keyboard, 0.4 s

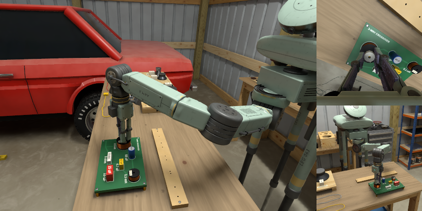R -128 431 612, 0 100 0, 65 0 -76, 25. Base. Camera 512, 1 44 90, 100 -3 0

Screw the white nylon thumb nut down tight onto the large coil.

> d1 e12 x9
